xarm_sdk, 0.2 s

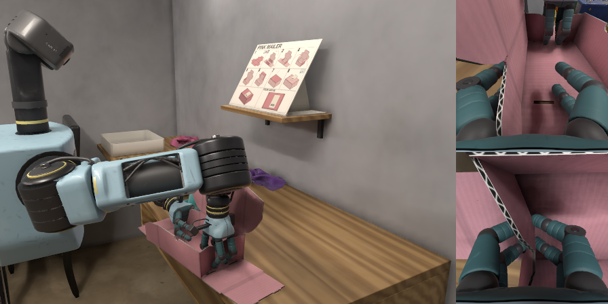R 443 -83 15, -1 -1 -100, -17 98 -1, 0, tips 18 -8 128, 19 6 128, -19 6 128, -19 -8 128. L 467 92 29, 18 -95 -25, -98 -19 0, 61, tips 18 39 131, 19 -39 132, -19 -39 131, -19 39 131. Base. Camera 42 -861 528, 47 85 -24, 87 -49 0
right.set_servo_cartesian([442.6, -83.3, 15.4, -179.4, -0.7, -170.0])
right.set_gripper_position(0)
right.move_thumb(17.9, -8.1, 128.1)
right.move_index(18.6, 5.9, 128.0)
right.move_middle(-18.6, 6.3, 127.9)
right.move_ring(-18.6, -7.9, 128.5)
left.set_servo_cartesian([466.8, 92.2, 28.9, -179.0, -75.6, -80.1])
left.set_gripper_position(464)
left.move_thumb(18.4, 38.7, 131.3)
left.move_index(18.6, -38.5, 131.5)
left.move_middle(-18.6, -39.1, 130.9)
left.move_ring(-18.6, 38.7, 131.0)
base.move(0.0, 0.0, 0.0)

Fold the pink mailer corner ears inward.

right.set_servo_cartesian([442.7, -82.0, 5.1, -179.7, 0.1, -169.9])
right.move_thumb(18.4, 2.4, 123.7)
right.move_index(18.6, -10.3, 119.1)
right.move_middle(-18.6, -9.6, 119.2)
right.move_ring(-18.6, 9.3, 119.3)
left.set_servo_cartesian([465.2, 91.5, 14.9, -171.4, -74.5, -87.6])
left.set_gripper_position(465)
left.move_thumb(18.4, 38.9, 131.3)
left.move_index(18.6, -39.1, 131.4)
left.move_middle(-18.6, -39.4, 131.0)
left.move_ring(-18.6, 47.6, 131.2)
base.move(0.0, -0.1, 0.0)
